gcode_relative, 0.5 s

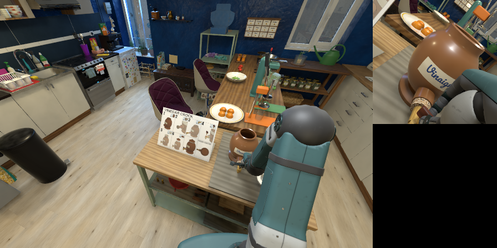R 508 -153 991, 13 4 -99, 88 -46 10, 0, tips 20 40 124, 16 56 125, 6 45 63. Base. Camera 25 173 1724, 76 0 -65, 0 -100 0

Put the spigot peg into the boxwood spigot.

G91 G1 X0.1 Y0.4 Z-11.8
M100 (index) 1.0 -0.8 0.0
